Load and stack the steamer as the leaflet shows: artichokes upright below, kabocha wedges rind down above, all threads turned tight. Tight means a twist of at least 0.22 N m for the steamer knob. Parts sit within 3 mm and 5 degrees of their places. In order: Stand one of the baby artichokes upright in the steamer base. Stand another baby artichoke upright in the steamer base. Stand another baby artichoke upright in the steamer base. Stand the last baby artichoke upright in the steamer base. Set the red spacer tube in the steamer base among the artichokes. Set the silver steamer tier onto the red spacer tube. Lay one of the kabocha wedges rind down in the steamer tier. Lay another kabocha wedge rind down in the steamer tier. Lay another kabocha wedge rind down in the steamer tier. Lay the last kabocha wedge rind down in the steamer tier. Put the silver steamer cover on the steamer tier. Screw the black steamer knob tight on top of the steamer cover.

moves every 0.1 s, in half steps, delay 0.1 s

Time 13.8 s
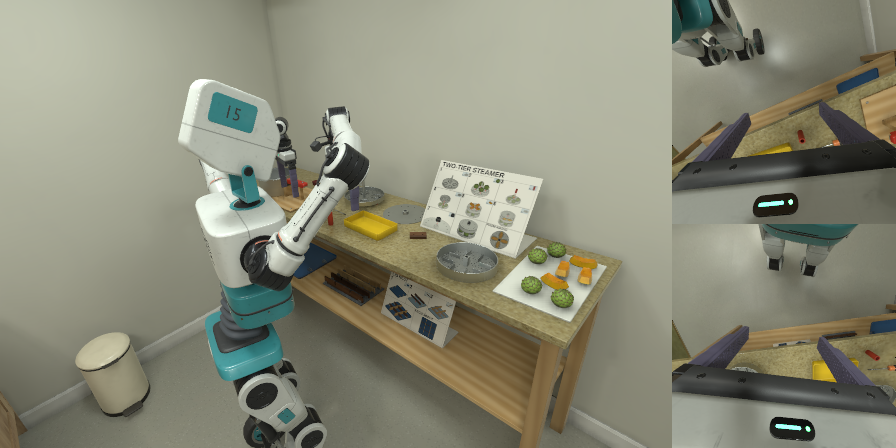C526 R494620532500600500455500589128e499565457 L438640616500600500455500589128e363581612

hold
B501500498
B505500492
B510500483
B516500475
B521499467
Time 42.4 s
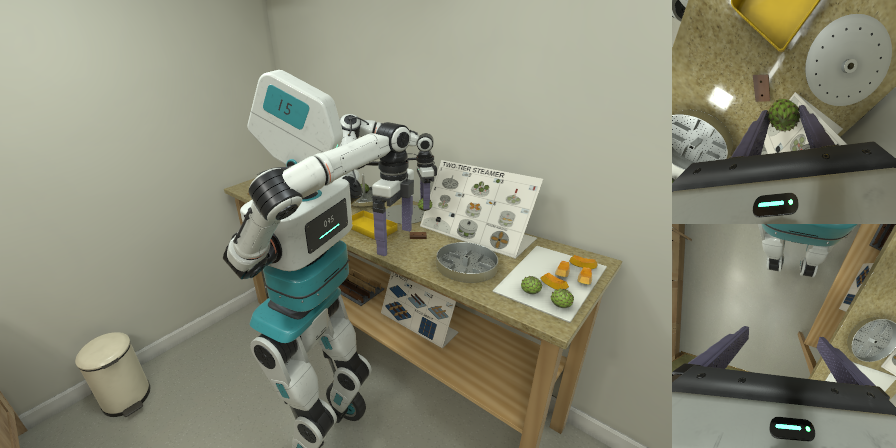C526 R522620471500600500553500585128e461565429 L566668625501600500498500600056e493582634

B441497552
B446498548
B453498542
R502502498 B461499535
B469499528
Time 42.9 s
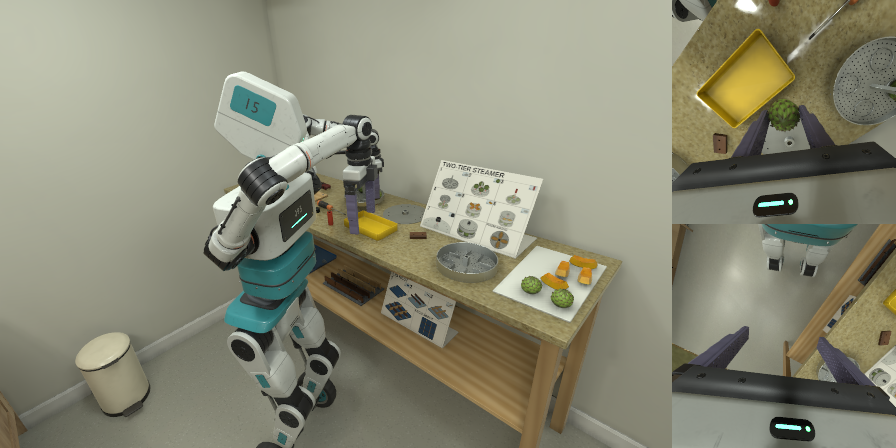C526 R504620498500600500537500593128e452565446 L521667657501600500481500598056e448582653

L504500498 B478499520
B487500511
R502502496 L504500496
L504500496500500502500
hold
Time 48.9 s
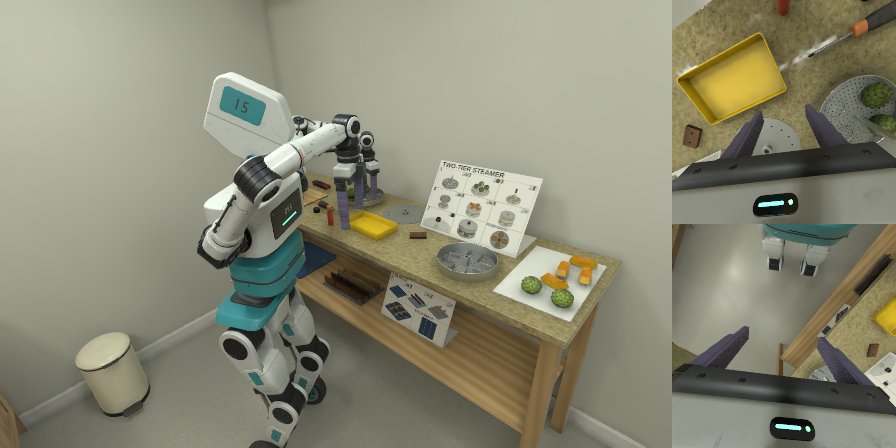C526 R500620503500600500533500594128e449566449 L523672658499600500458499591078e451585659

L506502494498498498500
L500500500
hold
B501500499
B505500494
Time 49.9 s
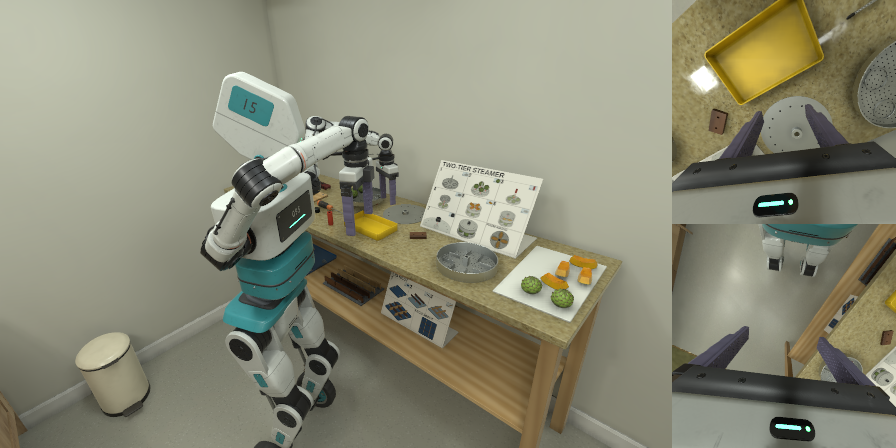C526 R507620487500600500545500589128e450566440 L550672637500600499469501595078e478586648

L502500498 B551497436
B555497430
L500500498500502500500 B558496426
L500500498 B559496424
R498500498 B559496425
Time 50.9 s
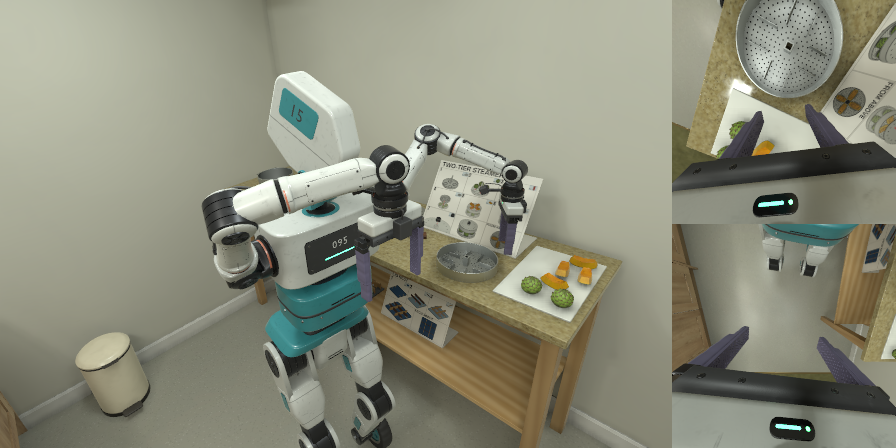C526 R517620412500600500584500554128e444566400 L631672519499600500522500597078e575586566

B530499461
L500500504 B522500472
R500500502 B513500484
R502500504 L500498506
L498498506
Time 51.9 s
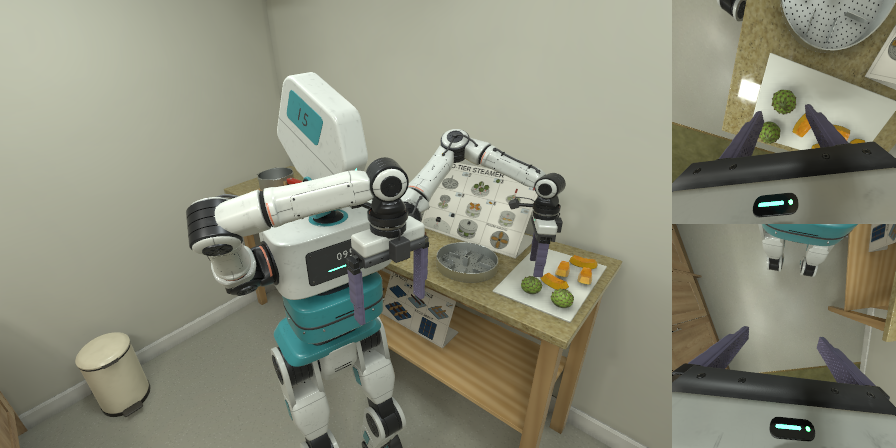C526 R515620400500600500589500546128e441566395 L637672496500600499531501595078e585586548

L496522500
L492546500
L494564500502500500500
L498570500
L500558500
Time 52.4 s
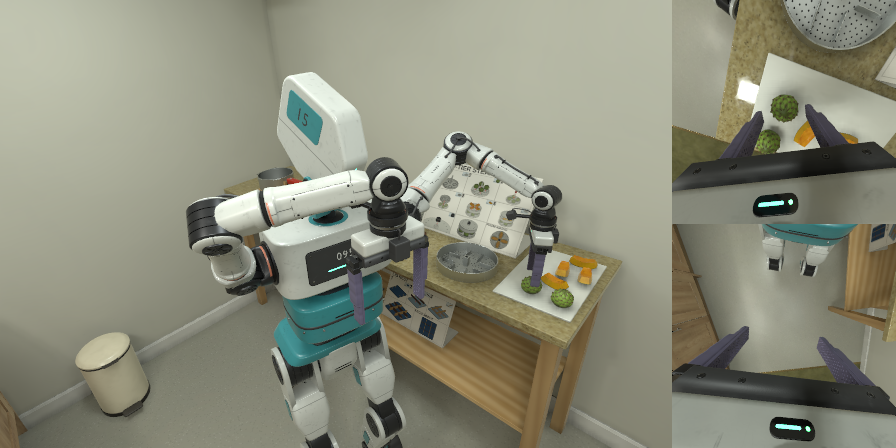C526 R515620400500600500589500546128e441566395 L636685497500600500531500595078e588589547

L500538500
L498518500
L498504500
hold
hold
hold
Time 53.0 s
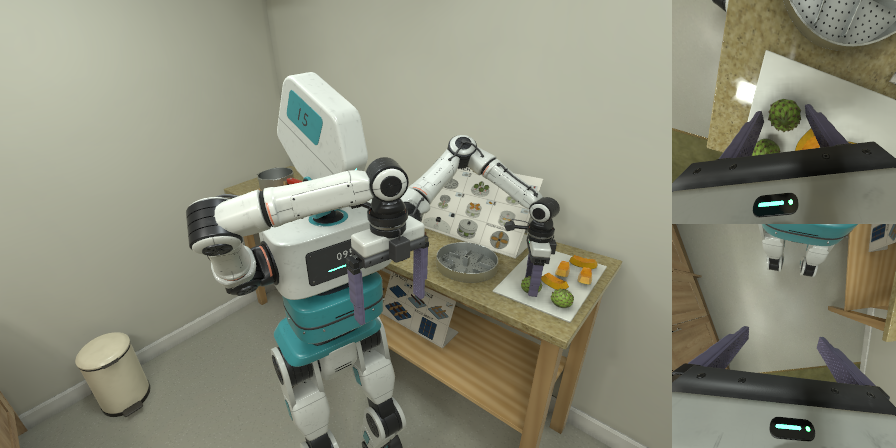C526 R515620400500600500589500546128e441566395 L636690497500600500531500595078e590590546

hold
L500500502
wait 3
L500500500500500500460
L500500500500500500460
L500500500500500500460
hold
hold
L500500500500500500460
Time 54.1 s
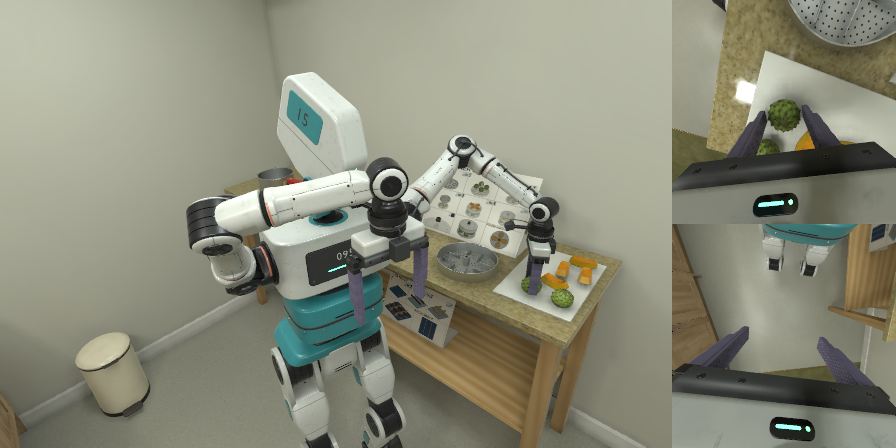C526 R515620400500600500589500546128e441566395 L636690497500600500531500595057e590590546

L500500500500500500490
L500500500500500500490
L500500500500500500490
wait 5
L500478500
L500452502
L500426510
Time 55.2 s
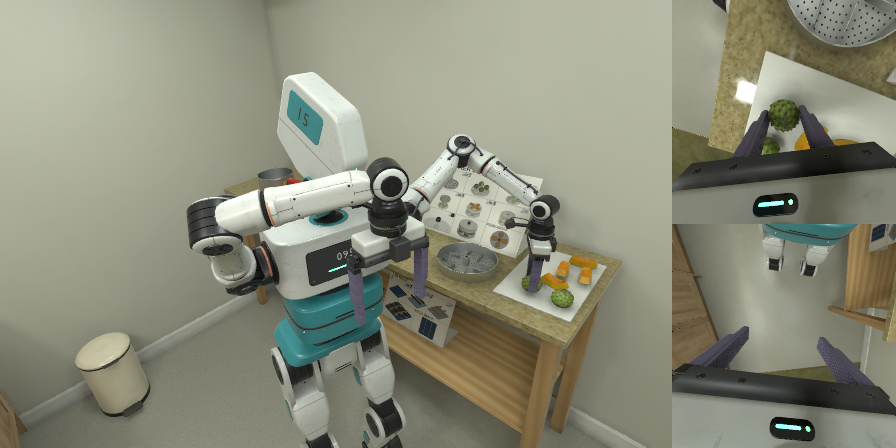C526 R515620400500600500589500546128e441566395 L636685497500600500531500595055e588589547

L500414518
L501434528500502500500
L501464534
L501486524
hold
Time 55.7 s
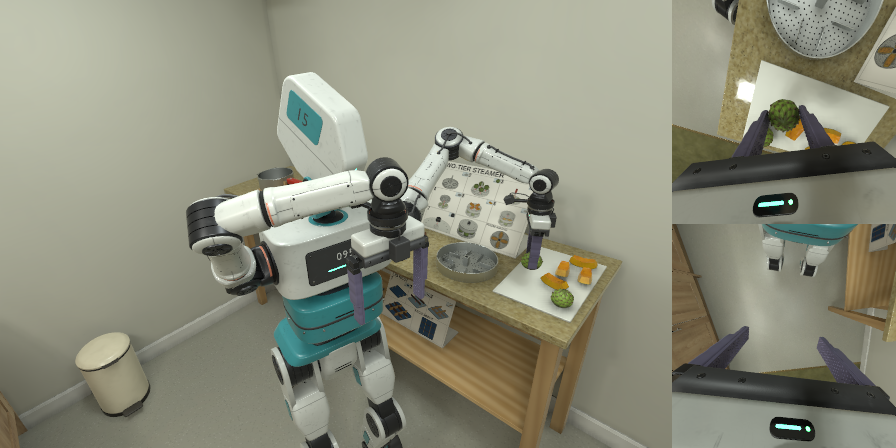C526 R515620400500600500589500546128e441566395 L636671504500600500532500595055e581584551

hold
hold
B497500503
B490500512
B479500525
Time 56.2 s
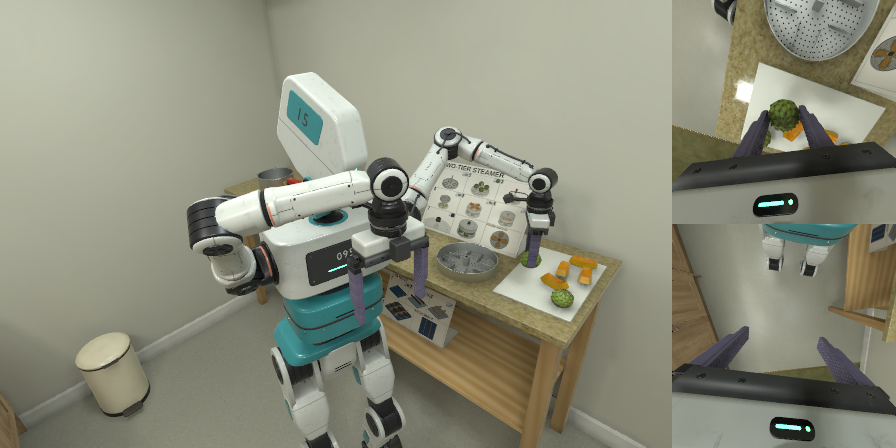C526 R516620401500600500588500547128e441566396 L635671507500600501531499595055e579584554

L498500506 B469499539
R500498506 B460498550
L498498504 B452497559
B446497565
L498498504 B443496570
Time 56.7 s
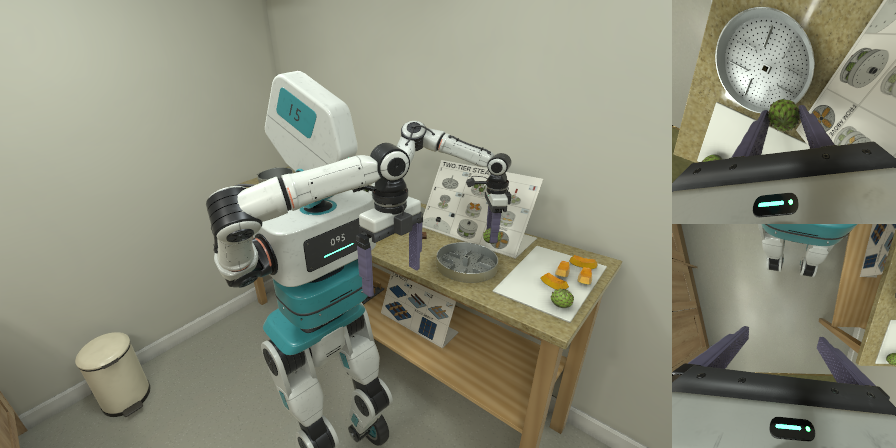C526 R519620431500600500577500564128e447566410 L614671559500600500511500599055e550584593

B441496573
R498500500 B441496573
B444496570
B448497564
B454497557
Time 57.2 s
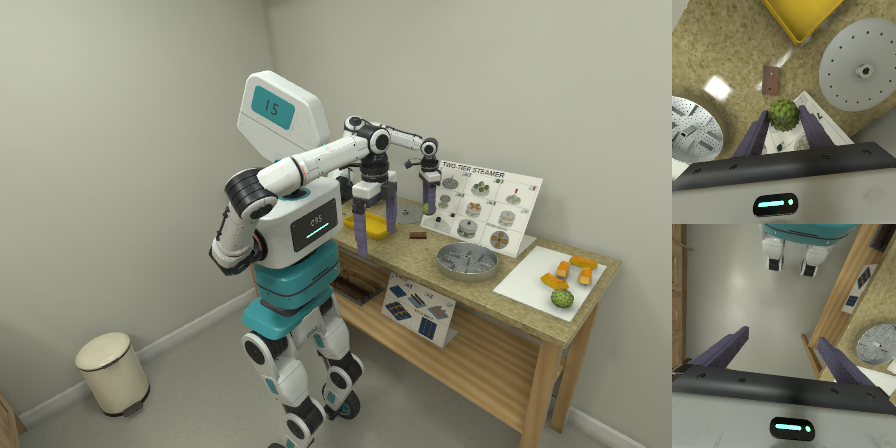C526 R513620471500600500557500582128e450566431 L570671620500600500484500599055e499584635

B462498548
L502500496 B472499536
B482500523
R504502496 L504500496 B492500511
L504500496
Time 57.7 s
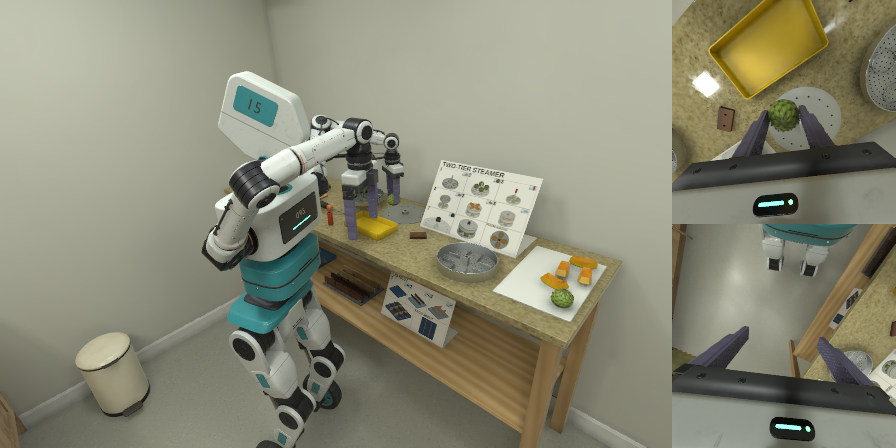C526 R507620487500600500546500589128e450566440 L546671642500600500472500596055e474584648

hold
R500500498
hold
hold
hold
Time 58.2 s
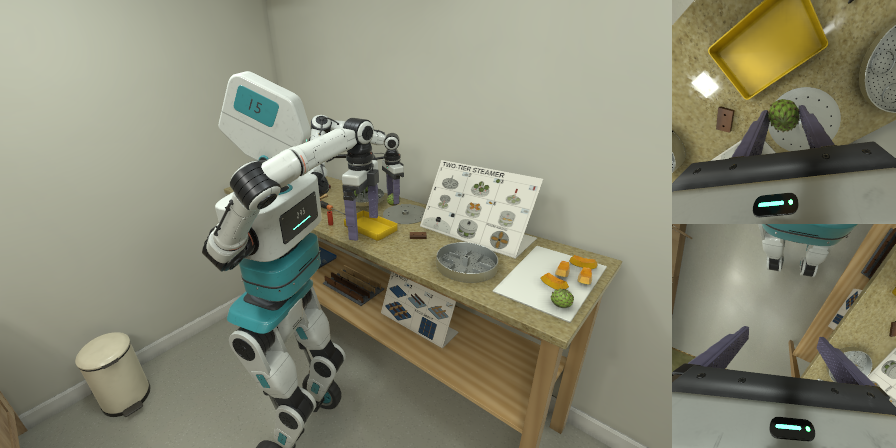C526 R507620486500600500546500589128e450566440 L547671641500600500472500596055e475584648

hold
L486500520500502500500
L471500547
L462500577500504500500
L458500601500506500500
L467500617500508500500
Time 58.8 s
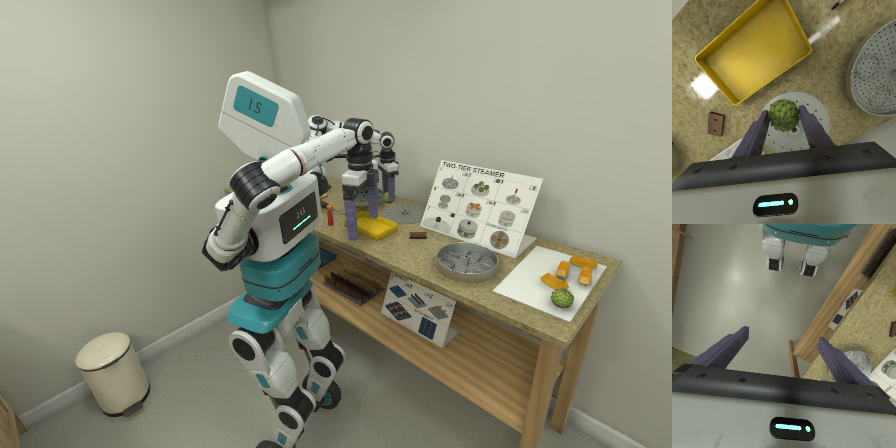C526 R507620486500600500546500589128e450566440 L540671654500600500475500597055e467585649

L477502627502508500500
L483502630504508502500
L487502628504508502500
L489500626502508500500
L489500620502506500500
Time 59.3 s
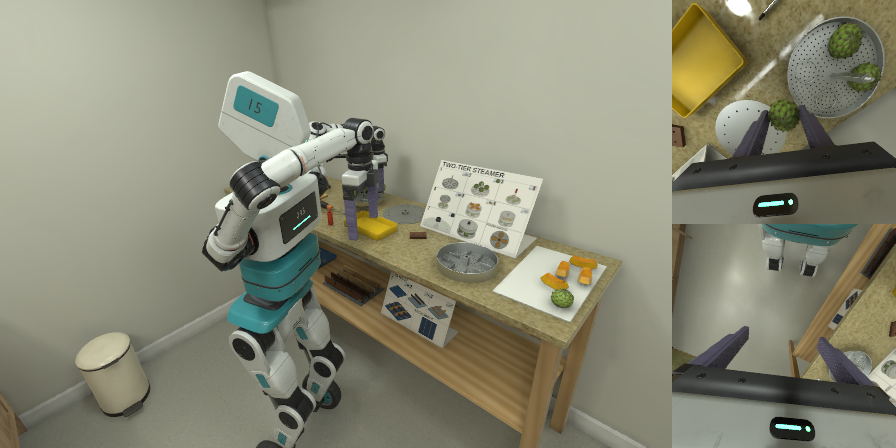C526 R507620486500600500546500589128e450566440 L534671689500600499482501598055e471595654

L490502596504504500500
L493502566504504500500
L497500534
L500498510
hold
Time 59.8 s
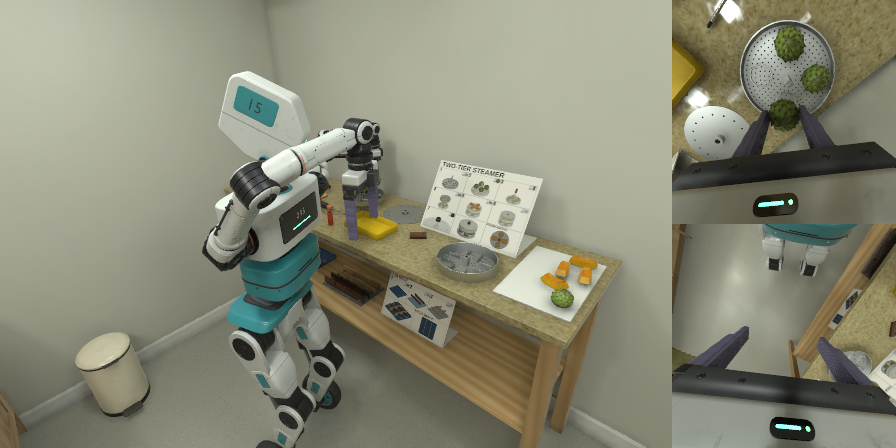C526 R507620486500600500546500589128e450566440 L532672708500600500486500599055e479601655

L502500500
hold
L500504500
L500524500
L500546502
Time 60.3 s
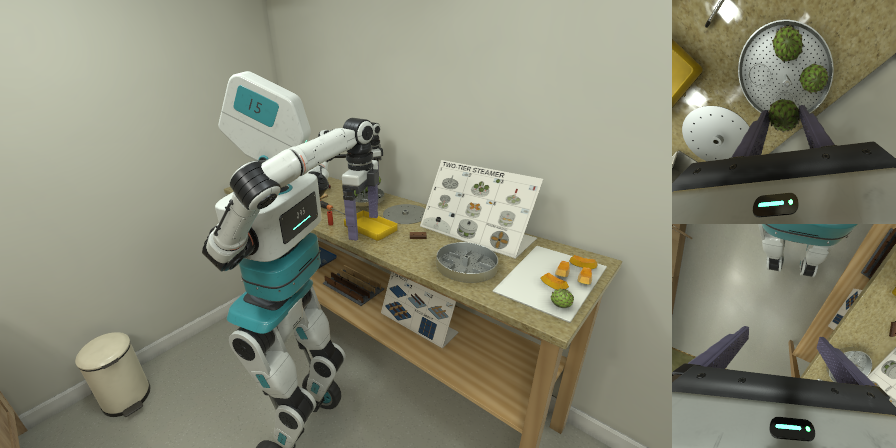C526 R507620486500600500546500589128e450566440 L532672708500600500486500599055e479602655

L502560502
L502562500e510516504
L500548500
L498528500
L500510500
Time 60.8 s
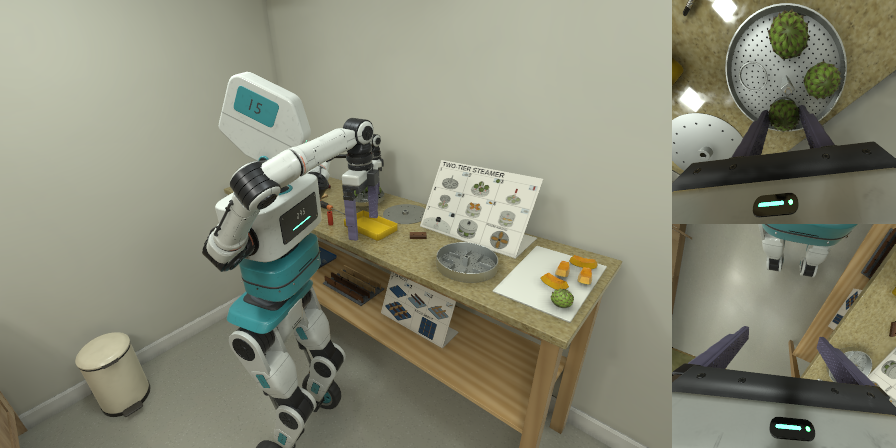C526 R507620486500600500546500589128e450566440 L532687708500600500486500599055e480607656

L500502500
hold
hold
L500500500500500500523
hold
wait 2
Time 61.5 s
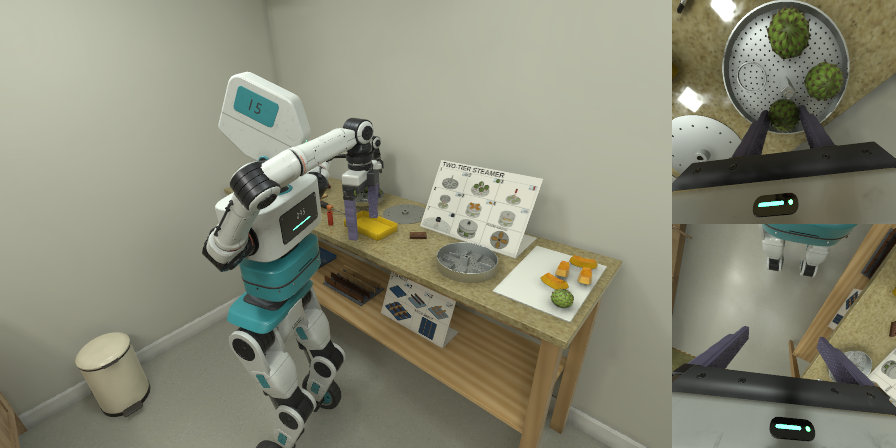C526 R507620486500600500546500589128e450566440 L532688708500600500486500599067e480607656

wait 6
L502500500
hold
hold
hold
L500476500
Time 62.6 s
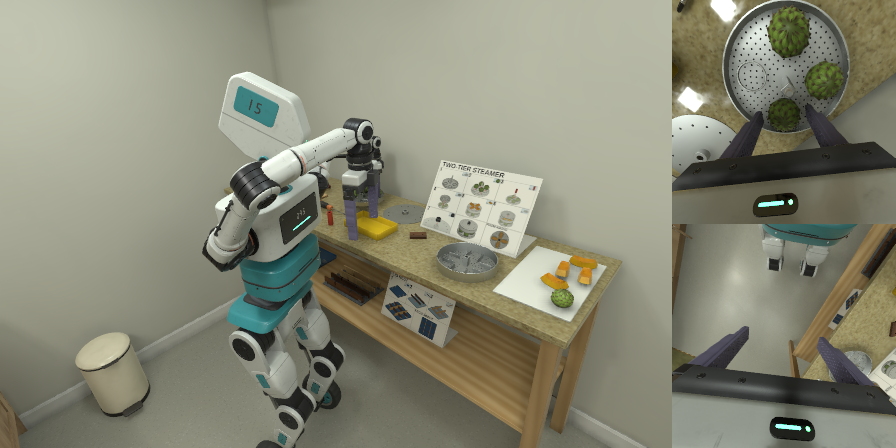C526 R507620486500600500546500589128e450566440 L533688708500600500486500599078e480607656

L502452498
L504440486500496502500
L513440466498490500500
L526456433498482500500
L540476405500474500500
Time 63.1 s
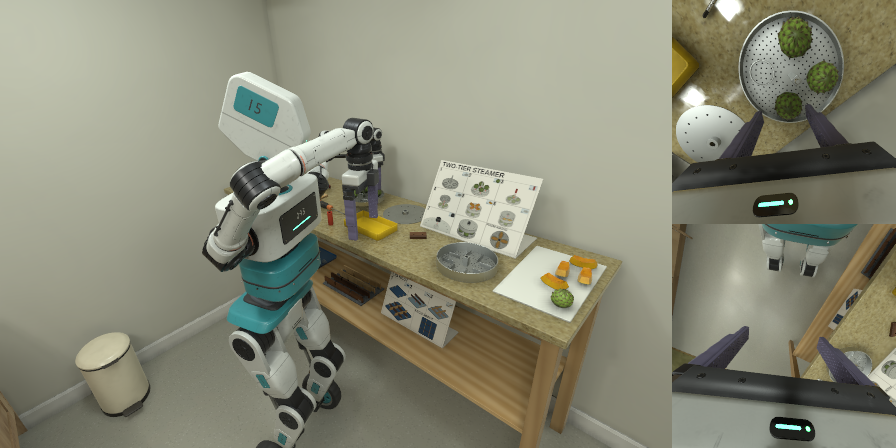C526 R507620486500600500546500589128e450566440 L535675703500600500480500598078e477599654

L547488389500470500500
L547494383498468500500
L547496383498468500500e512472488
L547496383498468500500e520474486
L545496381496468500500e524480487
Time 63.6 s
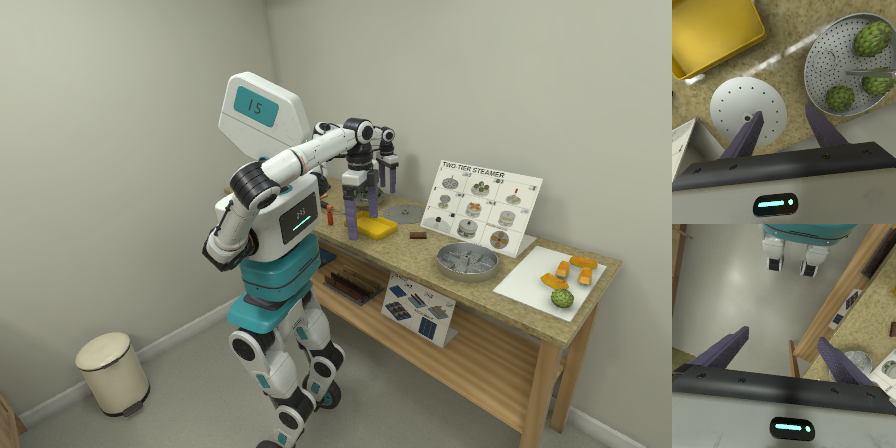C526 R507620487500600500546500589128e450566440 L548671672499600501453499588078e478590651

L543496381496468498500
L543498383498468498500
L540500391498470500500
L532504413496476500500
L521506442496484500500
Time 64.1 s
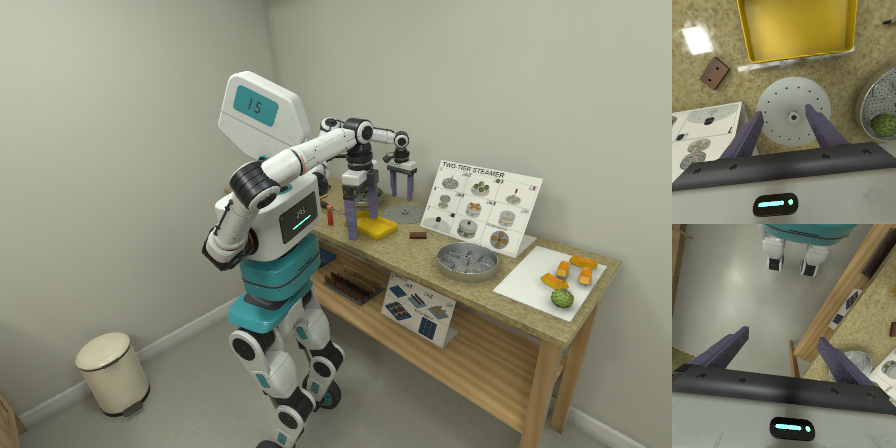C526 R507620486500600500546500589128e450565440 L559671641499600501429499571078e487588648

L511504470498492498500
hold
hold
hold
B501500499
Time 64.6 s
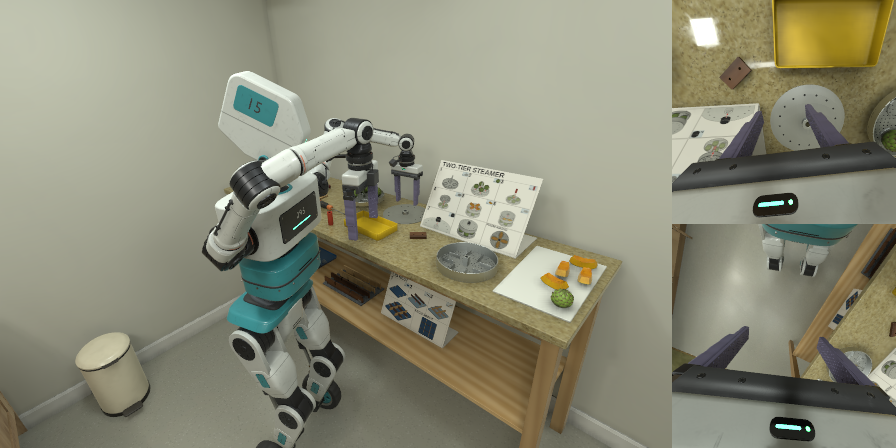C526 R507620486500600500546500589128e450565440 L561671635500600500425500567078e489589647

B506500493
B516500483
L502502498 B527499471
L504502496 B537499459
R502502496 L504502494 B546498449
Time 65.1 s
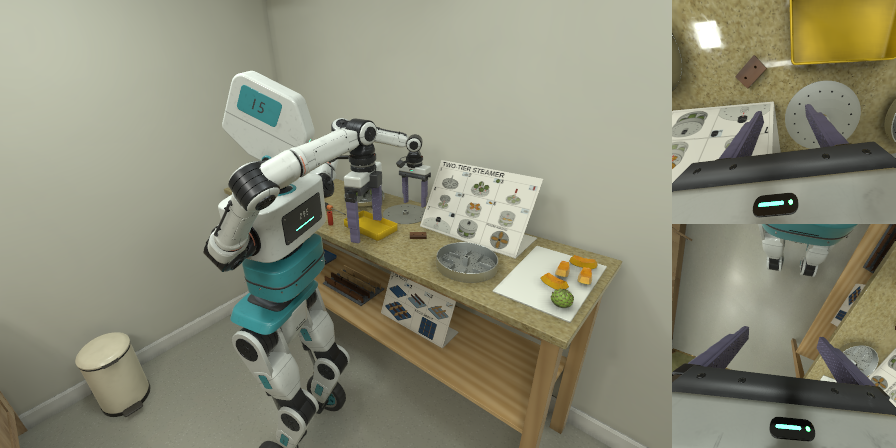C526 R511620477500600500552500585128e451565433 L575672622500600499430501571078e508589636

B554497441
B559496435
B562496430
L500498498 B564496428
R498500498 B564496429
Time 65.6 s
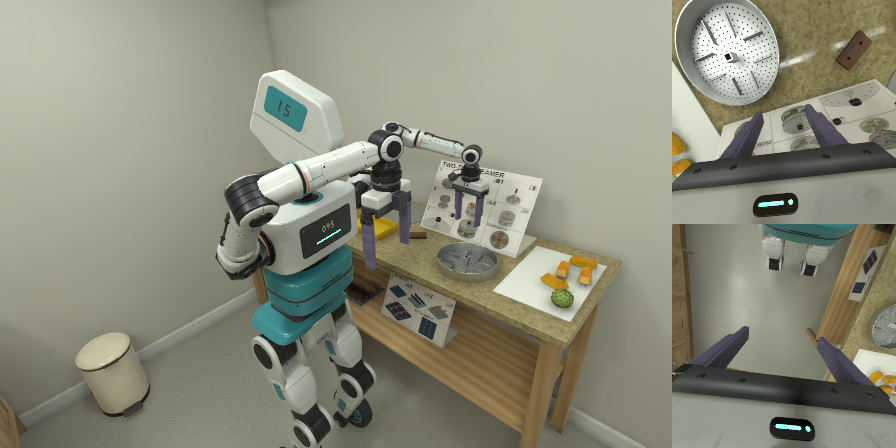C526 R521620440500600500571500570128e452566411 L619672565500600500450500586078e559589594

B561496432
B557496437
B551497443
B543498452
B534499462
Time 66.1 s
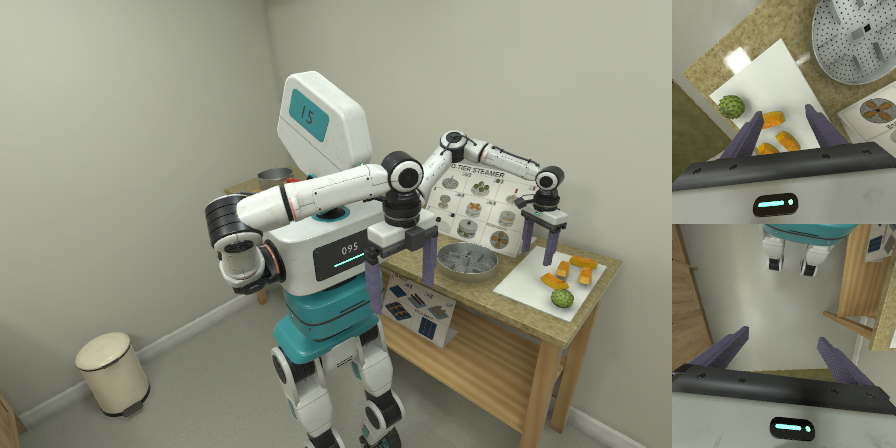C526 R522620401500600500586500551128e447566391 L646672498499600500472500596078e594589544

L498500504 B524499473
R500498504 L498500506 B513500485
L498498506
R500498506 L500498506
hold
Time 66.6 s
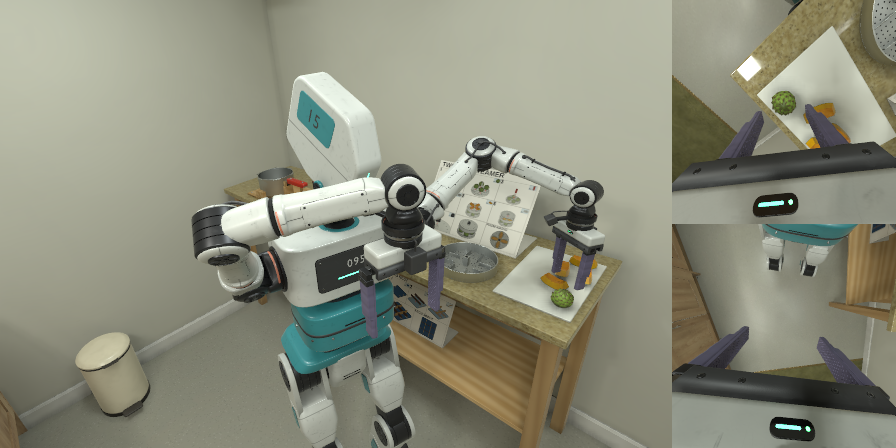C526 R520620391500600500590500544128e446566387 L651672480500600500479500598078e600589532

hold
hold
L498522492
L498546488
L500566490
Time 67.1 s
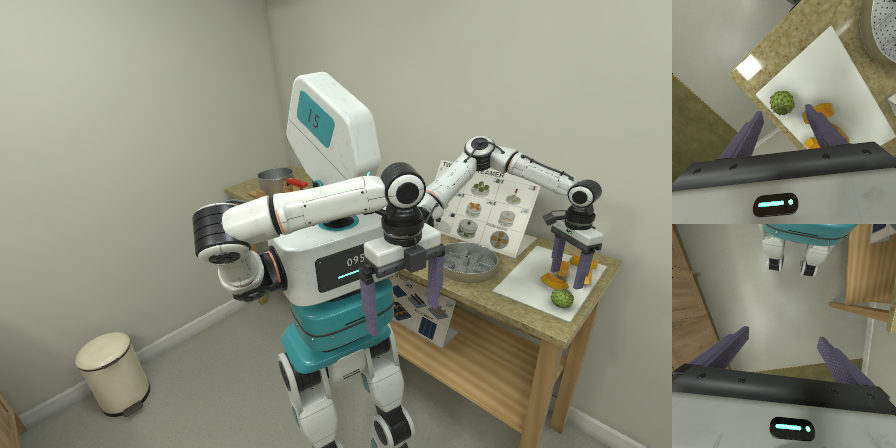C526 R520620391500600500590500545128e446566387 L651675479500600500479500598078e601591532

L500572496
L500560500
L500540500
L500518500
hold
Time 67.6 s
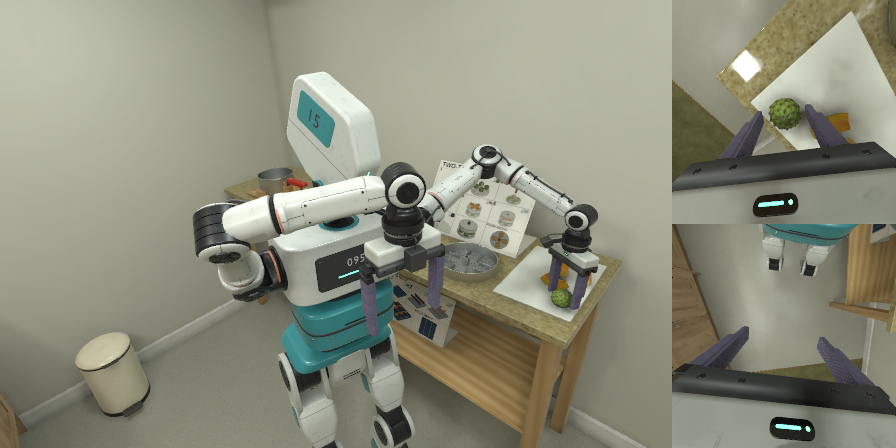C526 R520620391500600500590500545128e446566387 L651690478500600500479500598078e605595531

L500500500
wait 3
L498500500
L498500502
hold
hold
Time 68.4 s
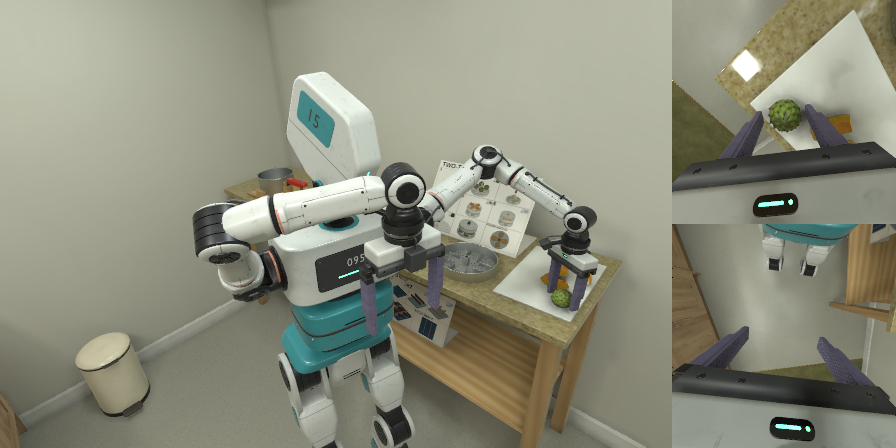C526 R520620391500600500590500545128e446566387 L651690478500600500479500598078e604595531

hold
L500500500500500500460
L500500500500500500460
L500500500500500500460
L500500500500500500460
L500500500500500500490
L500500500500500500490
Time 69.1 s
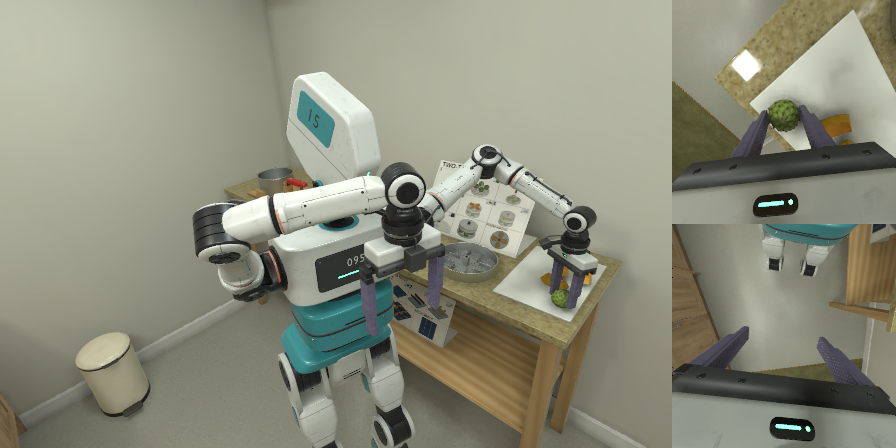C526 R520620391500600500590500545128e446566387 L651690478500600500479500598056e604595531

L500500500500500500490
L500500500500500500490
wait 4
L500478500
L500452500
L500424500
L502404500
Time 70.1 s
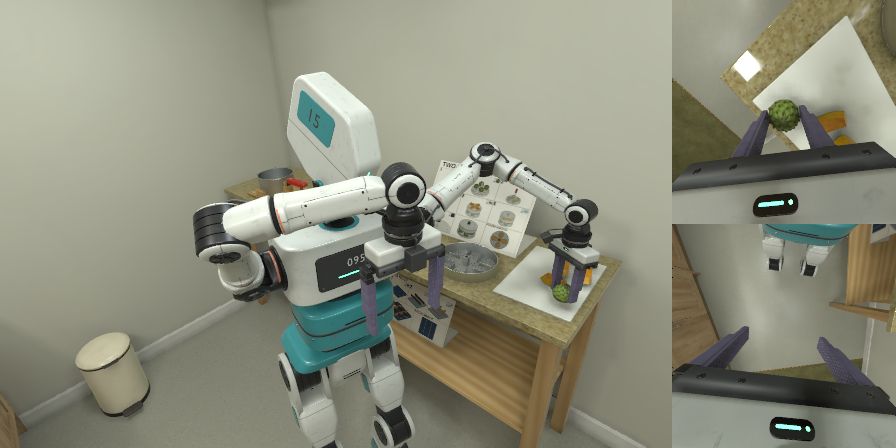C526 R520620391500600500590500545128e446566387 L651680478500600500479500598056e602592532

L504394502500498500500e480466500
L508398504502494500500
L514422506502492500500
L516452508500492500500
L512478506
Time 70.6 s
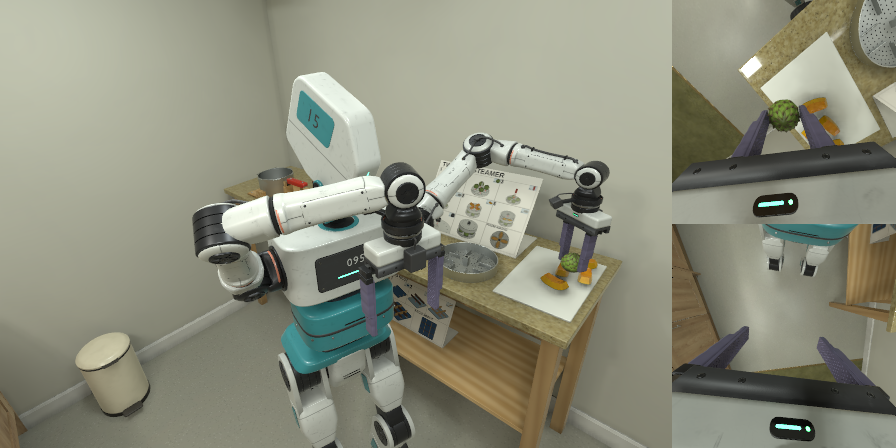C526 R520620391500600500590500545128e446566387 L653657479500600500474500597056e599586531

hold
L500500500
hold
B499500501
B495500506
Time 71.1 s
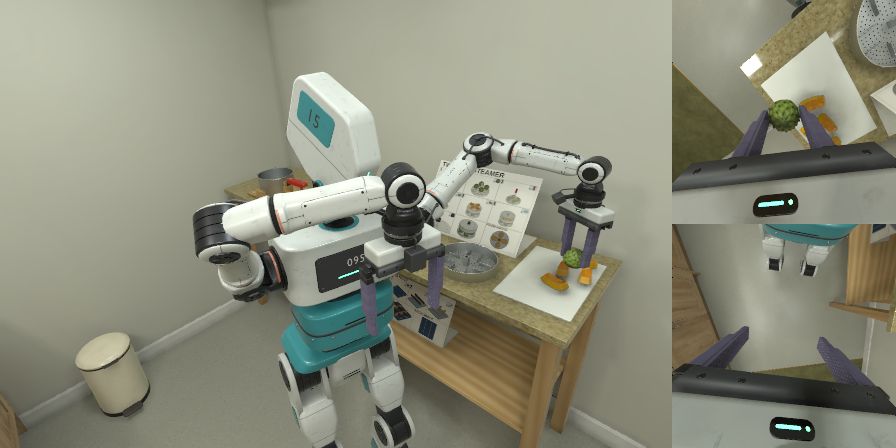C526 R520620391500600500589500545128e446566388 L654656480500600500473500596056e599585531

B488500514
B480500524
B472499535
R500498504 L500498504 B464498544
L498498504 B457498552
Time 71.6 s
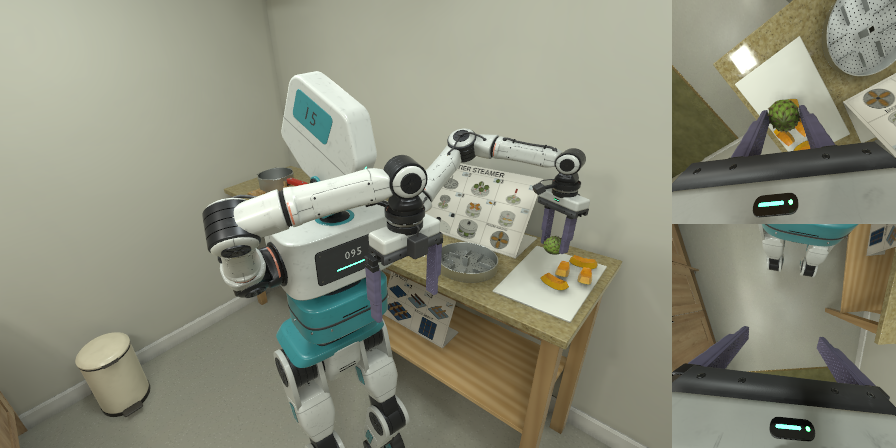C526 R523620407500600500584500554128e450566395 L647656509500600500463500593056e586586554

B452498559
L498500504500498500500 B447497566
R500500502 B443496571
L498498502 B440496574
B438495577
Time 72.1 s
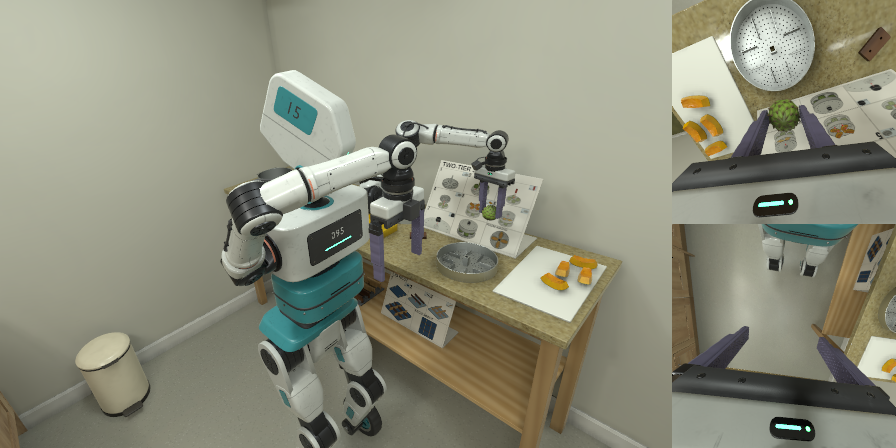C526 R523620445500600500567500574128e456566415 L616656576500600500440500580056e546586603

B437495578
B437495578
B439496576
B442496572
B445497568
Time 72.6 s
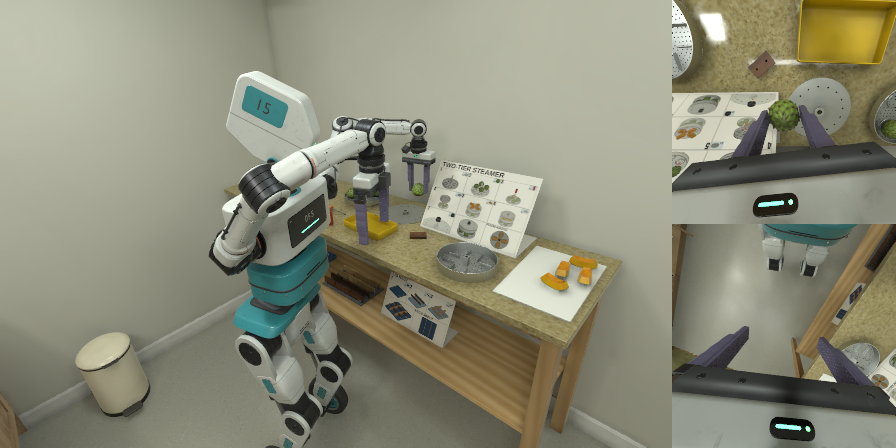C526 R511620486500600500543500590128e455566437 L561656639500600500419500559056e486586644

B449497563
B455497556
B461498548
L504498496 B468499540
B476500530
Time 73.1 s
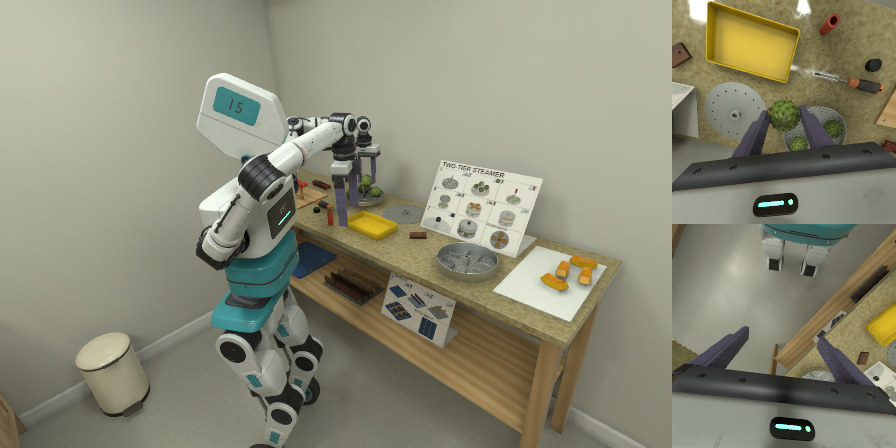C526 R495620512500600500523500597128e451566453 L513656671500600500409500541056e439585661

R502500498 B484500520
B492500510
R502502496 L504500496
hold
hold
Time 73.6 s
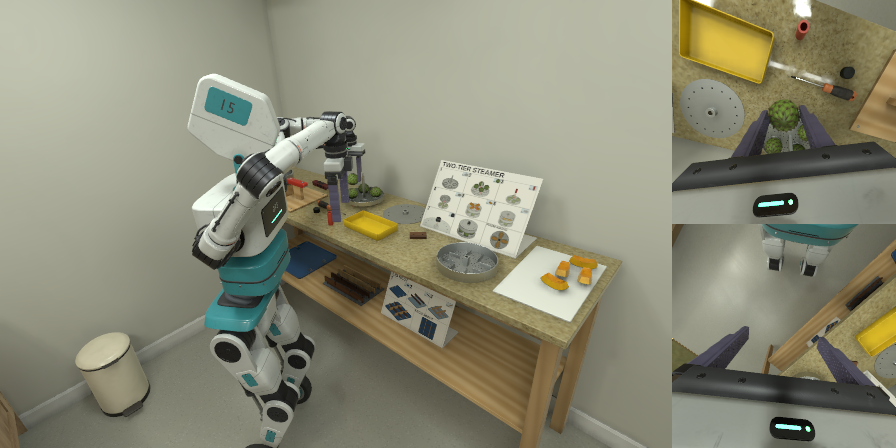C526 R492620516500600500520500598128e450566455 L504656676500600500407500537056e430585664

hold
L500500504500498500500
L510506522500490500500
L521518544500478500500
L537544563500468500500
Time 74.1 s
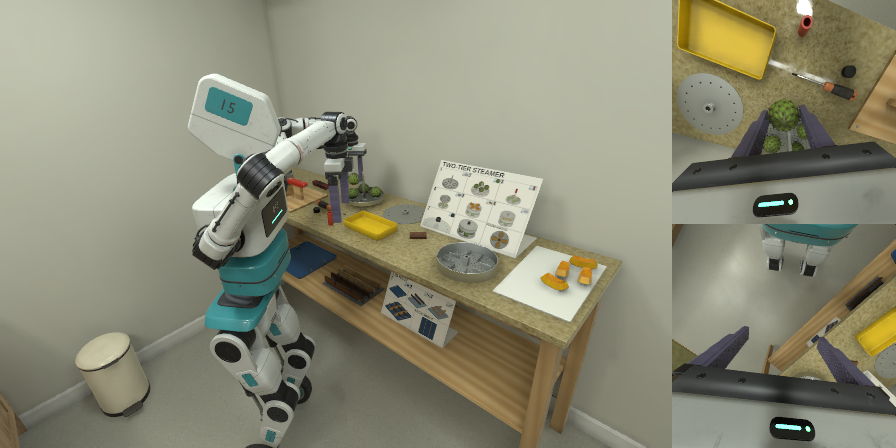C526 R492620516500600500520500598128e450566455 L506658681499600500404499529056e434587664

L550564571500464498500
L545564557502470498500
L533546539502480498500
L518522520502490498500
L506506506
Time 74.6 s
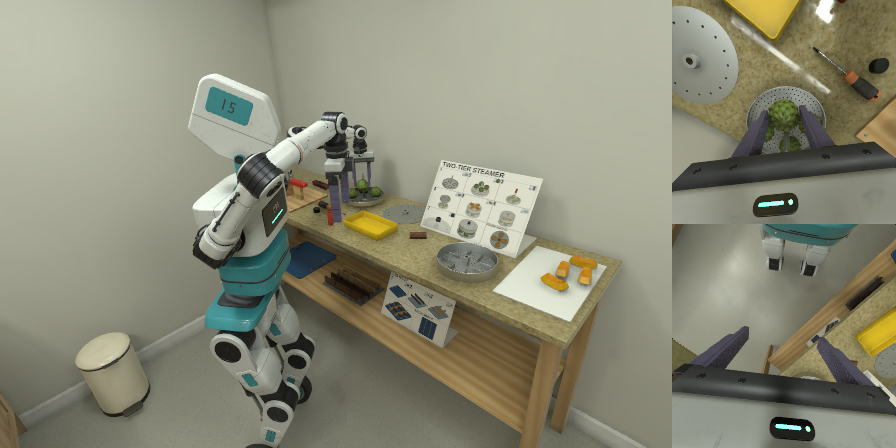C526 R492620516500600500520500598128e450566455 L516672694500600500400500506056e446598666

hold
L500498500500500500500
hold
hold
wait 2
L502500498
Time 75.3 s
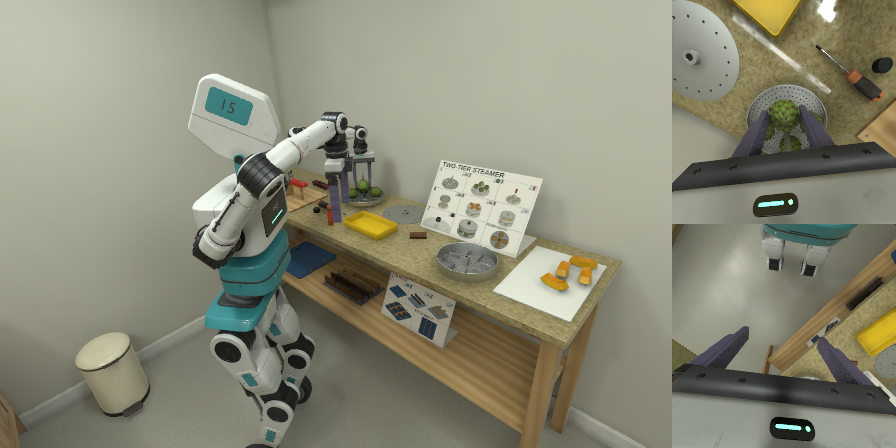C526 R492620516500600500520500598128e450566455 L516671694500600500400500506056e446598666

hold
hold
hold
L500524500e502502500
L500550498
L500564500
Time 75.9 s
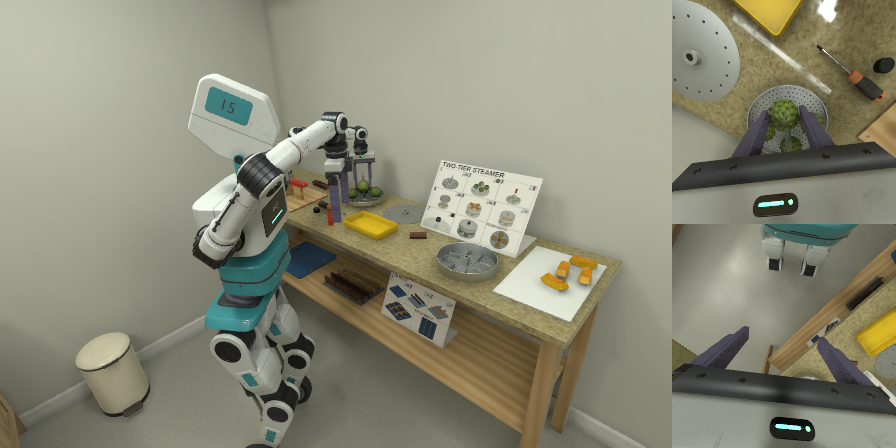C526 R492620516500600500520500598128e450566455 L516675694500600500400500506056e447599667

L502562500
L500548500
L500528500
hold
L500502500
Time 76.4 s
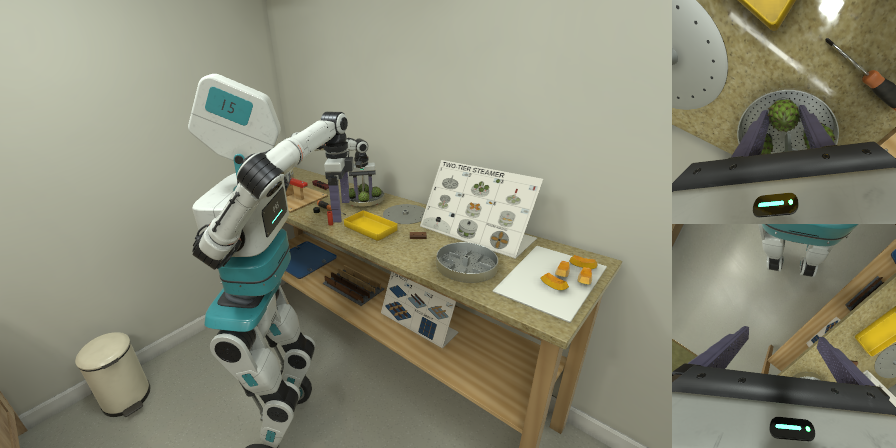C526 R492620516500600500520500598128e450566455 L516688693500600500400500506056e447605668

hold
hold
L500500500500500500520
hold
hold
hold
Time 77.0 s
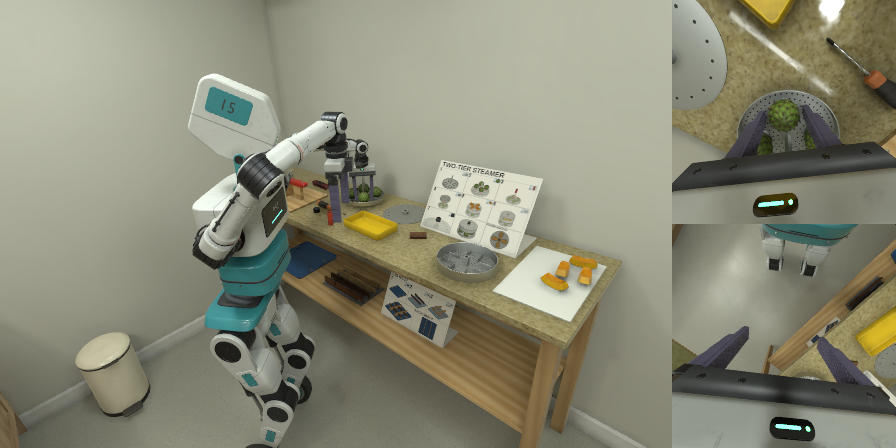C526 R492620516500600500520500598128e450566455 L516688694500600500400500506076e447605668

hold
hold
L500476500
L500450498
L494426490498500500500
L481418476496500500500e480454492
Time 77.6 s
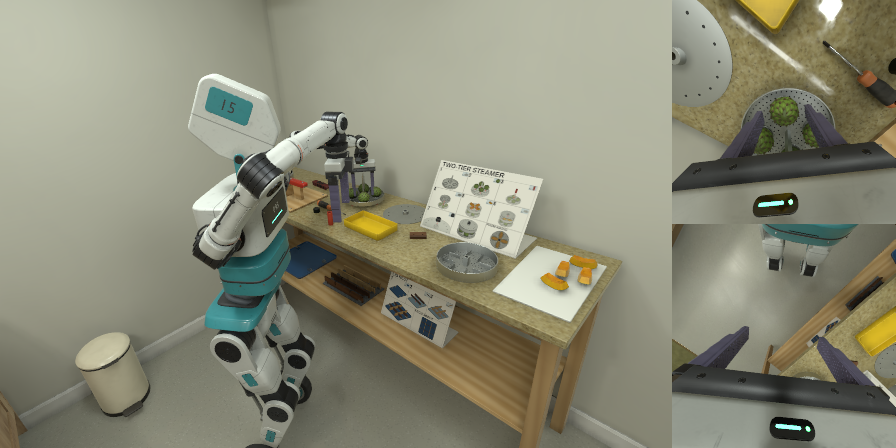C526 R492620516500600500520500598128e450566455 L516678693500600499400500506076e446601667

L461436453490500500500e456450493
L440466429484500502500
L426488414480500502500
L418500404478500502500
L416508400478500502500
